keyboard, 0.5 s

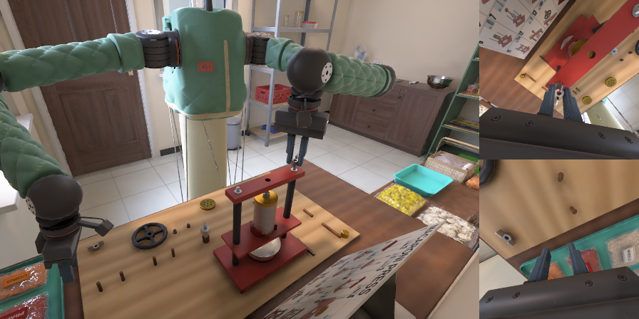R -382 510 366, -14 99 -6, 36 0 -93, 33. L 144 282 516, 1 100 0, -90 1 43, 16. Base. Camera 571, 1 49 87, 100 -3 0

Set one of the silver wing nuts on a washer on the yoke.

L> f9 x16
